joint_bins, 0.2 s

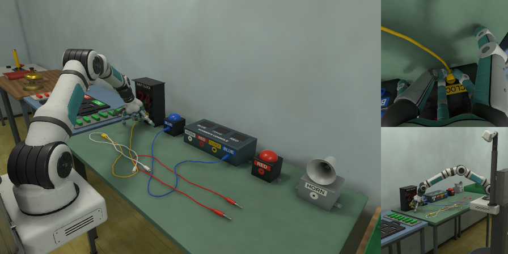R joints -42 50 68 -19 42 28, 666 463 37, 41 6 -91, 82 41 40, 9, tips 0 2 144, 89 -28 145, 17 18 146, -10 1 146, -98 -32 141. Torso joints 562. Base. Camera -67 -646 582, 65 64 -41, 70 -71 2

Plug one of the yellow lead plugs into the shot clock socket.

128 128 128 128 128 128 13 128 128 128 128 128 128 128 128 128 128 127 127 128 128 128 128 128 128 128
